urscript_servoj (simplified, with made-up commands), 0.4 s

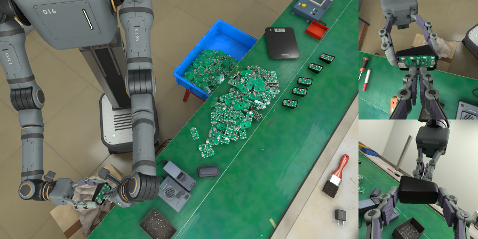R joints 36 2 45 100 -79 -126, 641 -14 290, 24 97 10, 87 -26 42, 66. L joints 62 -5 38 35 -100 63, 656 34 302, -7 -59 -80, -80 51 -31, 2. Torso joints 809. Camera 763 239 1135, -37 7 -93, 17 99 1
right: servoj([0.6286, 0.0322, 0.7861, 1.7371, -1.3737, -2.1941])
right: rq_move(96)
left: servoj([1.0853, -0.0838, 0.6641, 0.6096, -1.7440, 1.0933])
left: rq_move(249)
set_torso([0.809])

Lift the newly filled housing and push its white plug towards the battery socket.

right: servoj([0.6213, -0.0750, 0.8819, 1.3151, -1.2014, -1.8072])
right: rq_move(120)
left: servoj([1.0003, -0.1378, 0.7660, 0.2080, -1.6673, 1.1371])
left: rq_move(255)
